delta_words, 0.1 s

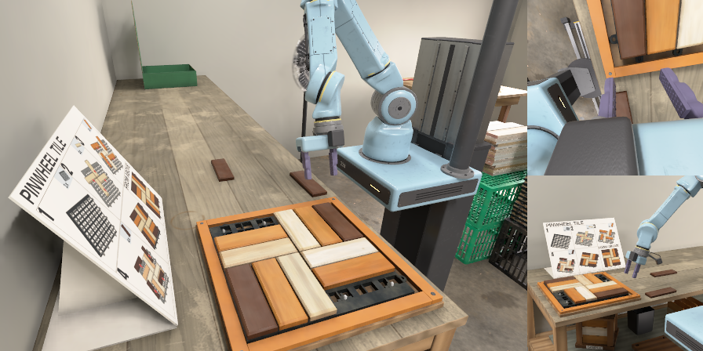R 162 336 713, 11 94 -31, -94 0 -33, 56. Base. Camera 1304, 0 44 90, 100 0 0

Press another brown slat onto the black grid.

R left 6 down 5 away 58 tipaway 0 B500500500
